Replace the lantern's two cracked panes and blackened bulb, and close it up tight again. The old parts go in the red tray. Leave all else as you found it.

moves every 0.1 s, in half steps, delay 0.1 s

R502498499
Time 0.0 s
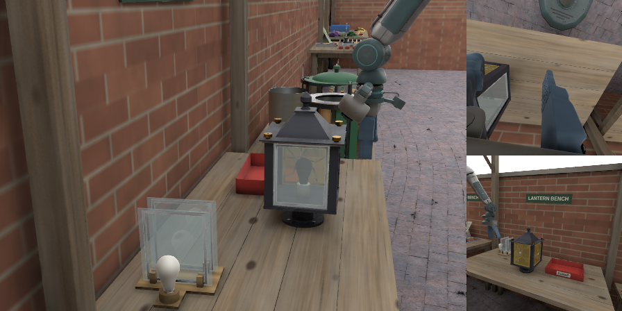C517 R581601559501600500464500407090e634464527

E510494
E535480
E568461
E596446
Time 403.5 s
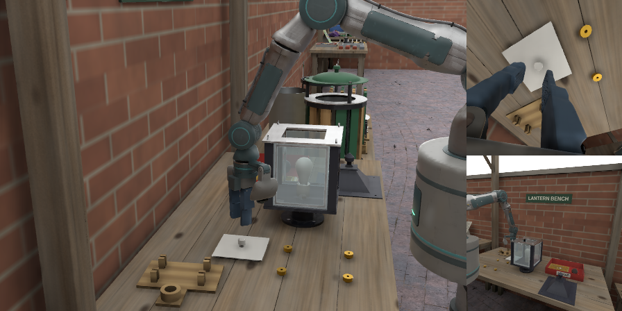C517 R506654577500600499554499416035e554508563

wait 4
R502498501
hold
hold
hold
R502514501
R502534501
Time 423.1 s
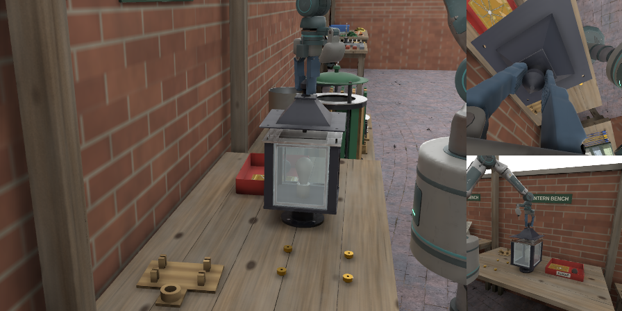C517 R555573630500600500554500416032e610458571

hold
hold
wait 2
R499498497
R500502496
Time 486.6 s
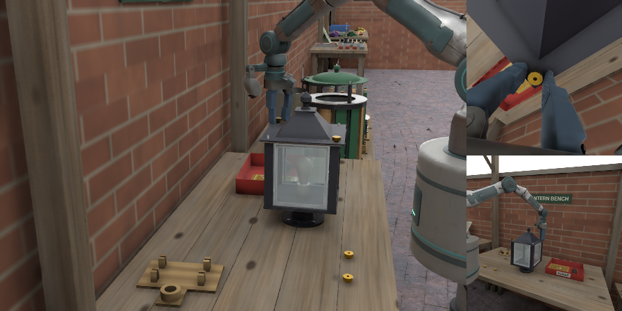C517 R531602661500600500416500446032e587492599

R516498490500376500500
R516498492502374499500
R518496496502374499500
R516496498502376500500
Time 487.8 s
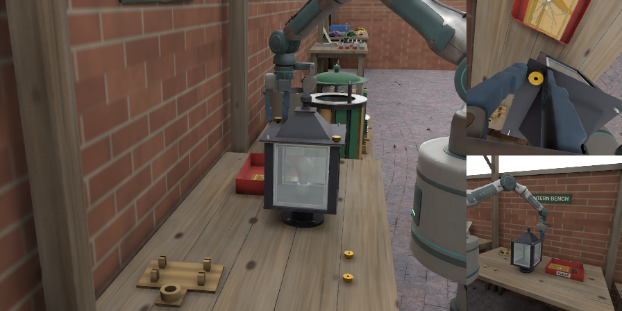C517 R537603664500600500599500514032e590490600

R496496501500452500500
hold
hold
R500496496
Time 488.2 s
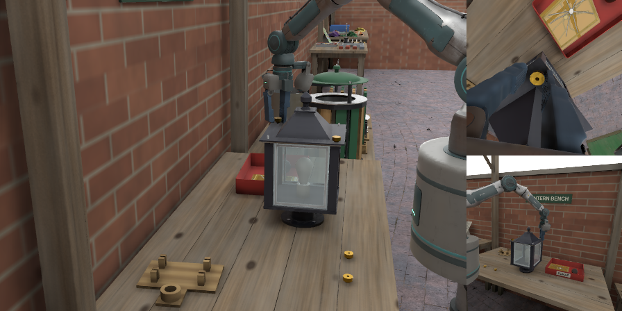C517 R537603665500600499591500542032e590491601

hold
hold
hold
R502496496500500500495
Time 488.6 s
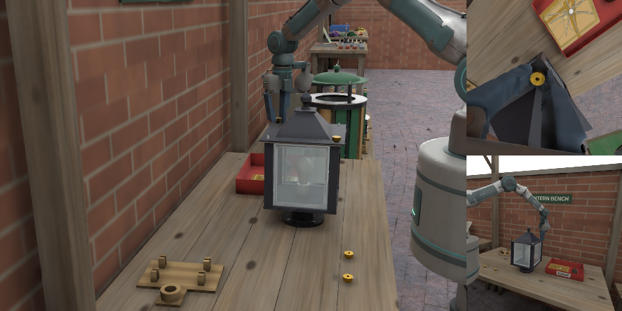C517 R537603665500600500591500542023e590491600

hold
hold
R501496494500528500500
R502496490500562500500
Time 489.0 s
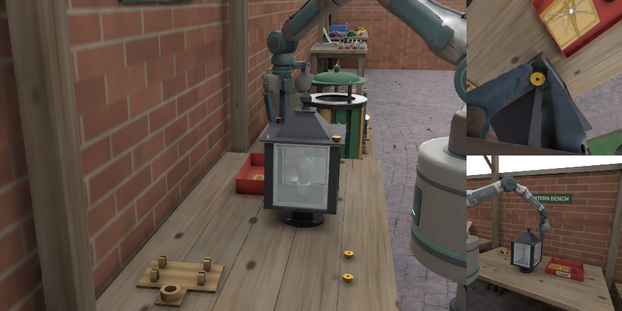C517 R537603665500600500591500542023e590491600

R501496487499594502500
R499496485500612502500
R497496486500622500500
R496496486500624500500
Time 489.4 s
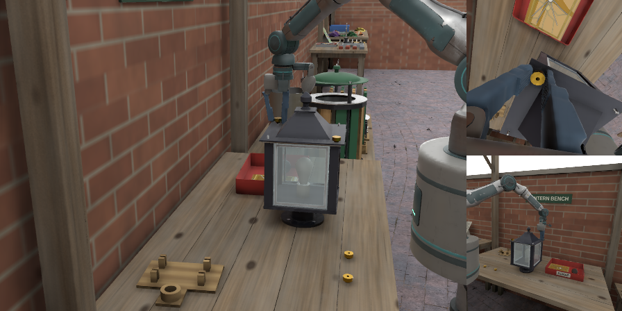C517 R537603663500600500597500475023e590489599

R493496488499624503500
R492496488499624503500
R490496490499624501500
R490496494499624502500
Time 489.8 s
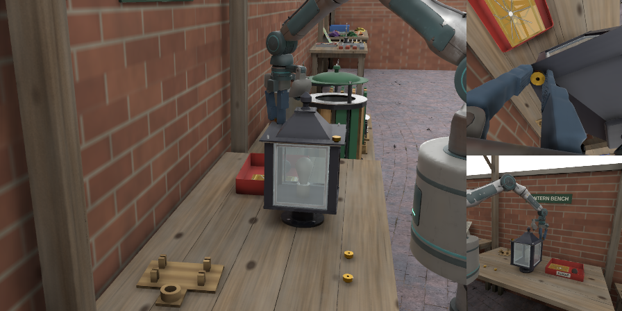C517 R535603661500600501543500410023e589489598

R489496496499624502500
R490496497500624502500
R490496501498626502500
R492496503499626503500
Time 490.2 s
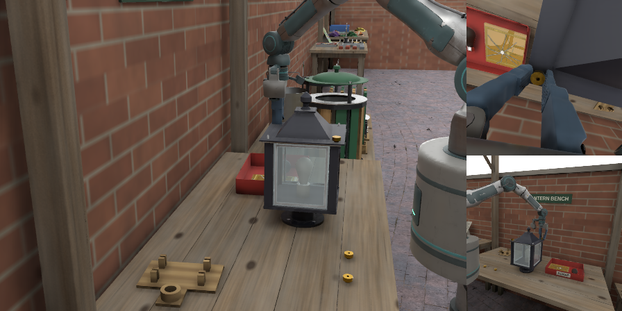C517 R533603661501600500459501409023e588491598

R493498504499624503500
R494498506501624501500
R498498506500624500500
R500498506499626502500
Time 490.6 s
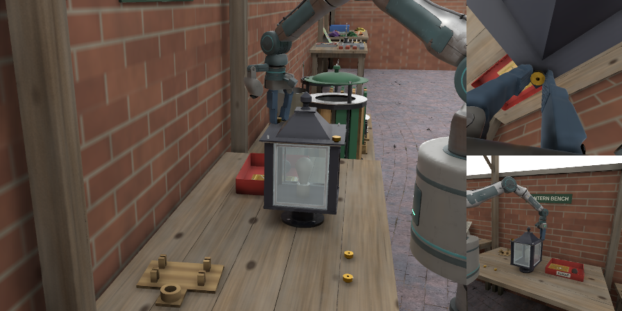C517 R531603663501600500404501473023e587493600

R503498507500626502500
R504498506500624502500
R508498506500624500500
R509498504500626500500
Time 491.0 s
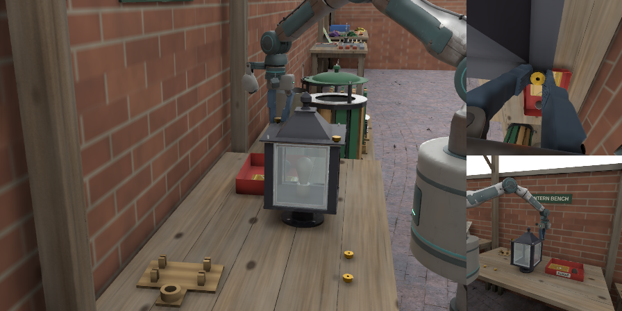C517 R532603665500600500417500556022e587494601

R510498502500626500500
R512498501499624502500
R512498497499624502500
R511498496500622500500
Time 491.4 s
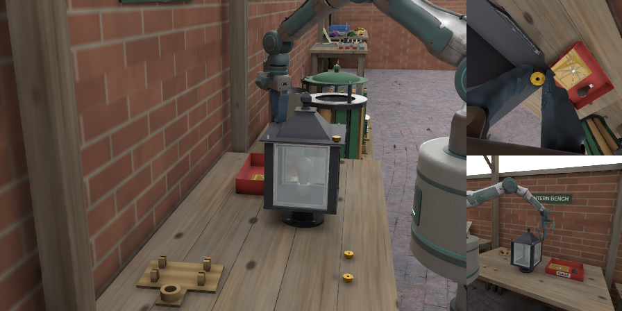C517 R534603666500600500490500600023e589493601

R510498494498606500500
R507498494498582500510
R504498494500548500500
hold
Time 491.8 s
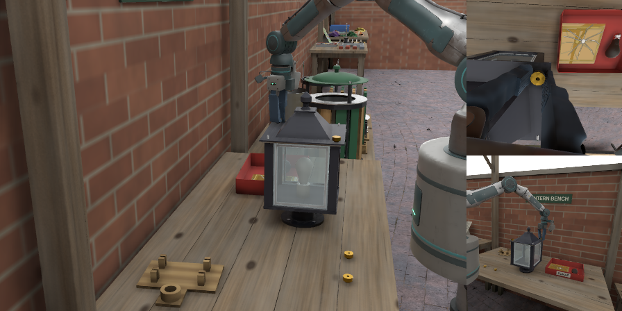C517 R536603666500600500555500584023e589492601

R500498497500504500500
R500496497500494500500
R500496500500470500500
R498496504500440500500
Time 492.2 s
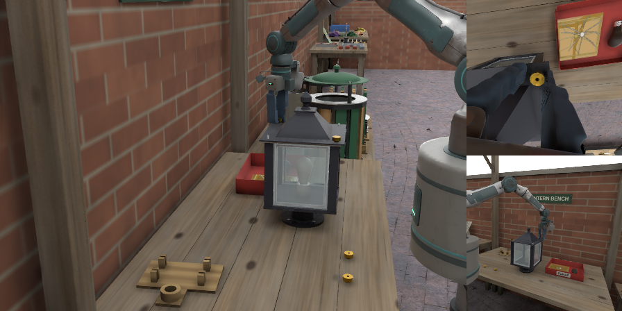C517 R535603666500600500556500583033e589492601

R493498504500408500500
R490498502500388500500
R487498497500378500500
R486496493502376500500
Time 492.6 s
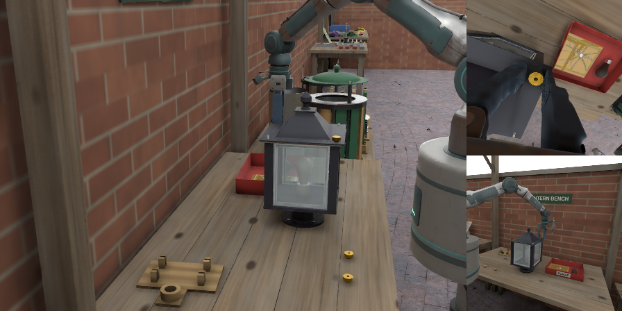C517 R534603667500600499493501600033e588495602

R488496490502374500500
R490496487502376501500
R493496485500376500500
R495496483500376500500
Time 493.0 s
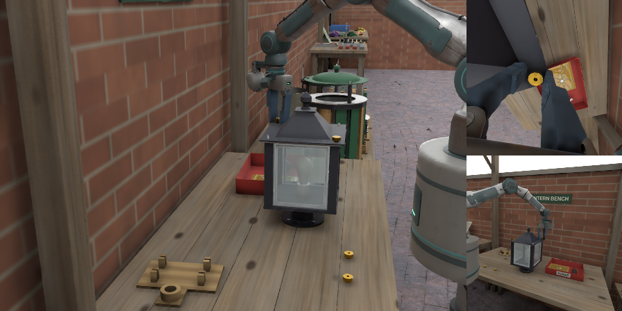C517 R531603665500600500419500559032e587494601

R499496482500376500500
R500496481502376499500
R504496482502374500500
R506498483500374500500
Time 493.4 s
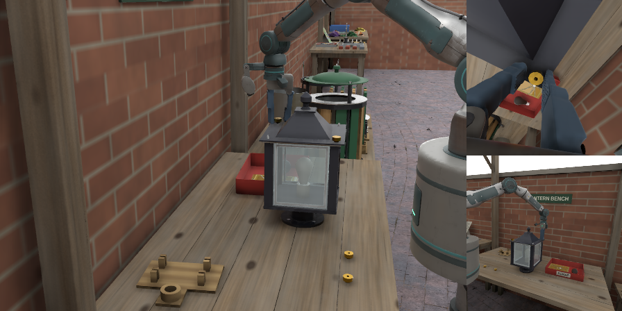C517 R530603662501600500403501476033e587492599

R512496485500376500500
R513498487500376500500
R516496490500376500500
R516496492502376499500
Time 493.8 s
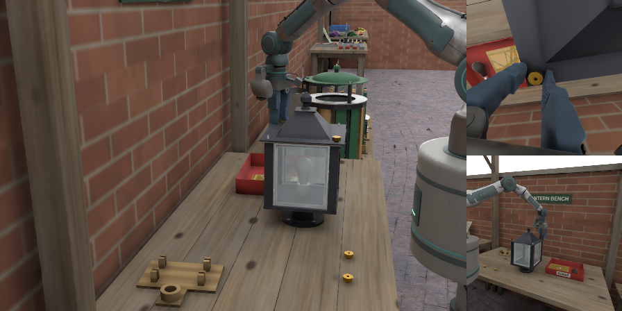C517 R532603660500600500456500410033e588490598

R516496496502376499500
R516496498502376500500
R516498503500376500500
R515496507501374498500
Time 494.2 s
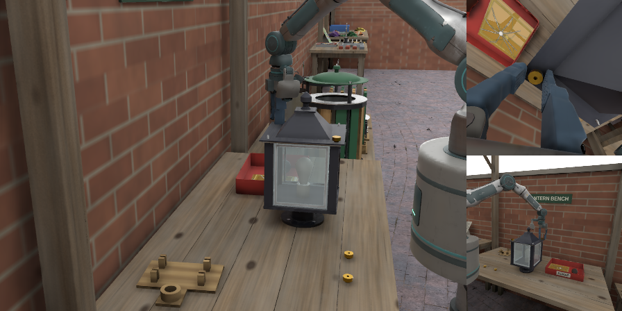C517 R535602660499600500540501408033e590488598

R514498508501374498500
R510496509503376500500
R508496511502376499500
R504496514502378499500
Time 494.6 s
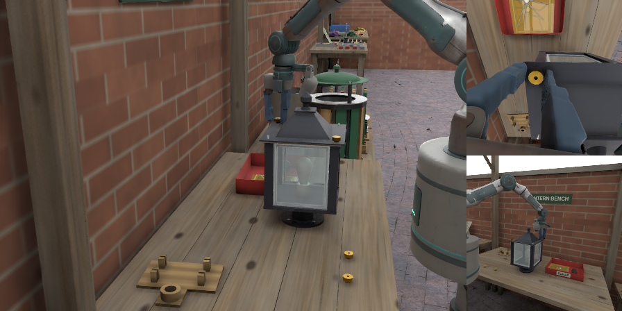C517 R537602662500600500596500472033e591489599

R498498511500394500500
R496498506500418500487
R496496501502454500500
R497496497502482501500
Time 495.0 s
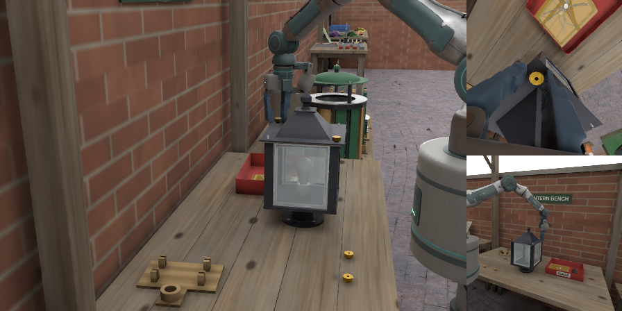C517 R537603665500600499592500539033e590491600

R500496496
hold
hold
R500496496500500500495
